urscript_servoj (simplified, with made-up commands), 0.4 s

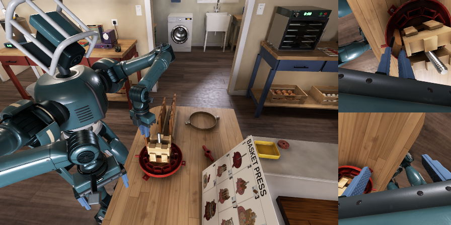R joints 134 61 -124 118 -70 85 85, 385 -272 1004, 1 1 -100, -57 -82 -1, 106. L joints 112 24 -103 120 -75 77 -13, 337 41 952, 2 -1 -100, 97 -25 2, 16. Torso joints 343. Base. Camera 665 -440 1504, -31 73 -61, 93 38 -2
right: servoj([2.3458, 1.0614, -2.1706, 2.0594, -1.2174, 1.4867, 1.4768])
right: rq_move(10)
left: servoj([1.9487, 0.4198, -1.7973, 2.0867, -1.3157, 1.3369, -0.2194])
left: rq_move(218)
set_torso([0.343])
set_base([0.000, 0.000, 0.0000])

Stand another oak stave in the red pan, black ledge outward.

left: servoj([1.9978, 0.5081, -1.7531, 2.1244, -1.2521, 1.3955, -0.2535])
